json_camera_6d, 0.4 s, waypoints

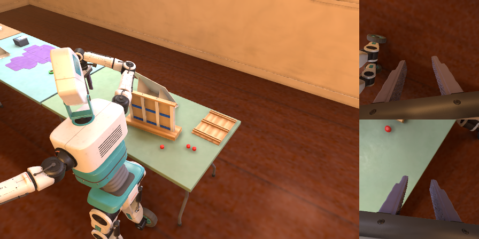R -605 -196 1676, 0 75 66, -21 65 -73, 46. L -939 288 1132, 0 75 67, -100 -2 1, 53. Base. Camera 1334, 1 -75 -66
{"right": {"position": [-0.605, -0.196, 1.676], "rotation": [0.978, 0.141, -0.153, -0.208, 0.648, -0.733], "gripper": 0.046}, "left": {"position": [-0.939, 0.288, 1.132], "rotation": [-0.021, 0.665, -0.746, -1.000, -0.016, 0.015], "gripper": 0.053}, "base": [0.000, 0.000, 0.000]}

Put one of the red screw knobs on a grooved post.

{"right": {"position": [-0.603, -0.197, 1.677], "rotation": [0.978, 0.143, -0.152, -0.208, 0.648, -0.733], "gripper": 0.046}, "left": {"position": [-0.939, 0.286, 1.133], "rotation": [-0.021, 0.665, -0.746, -1.000, -0.017, 0.013], "gripper": 0.053}, "base": [0.000, 0.000, -0.097]}
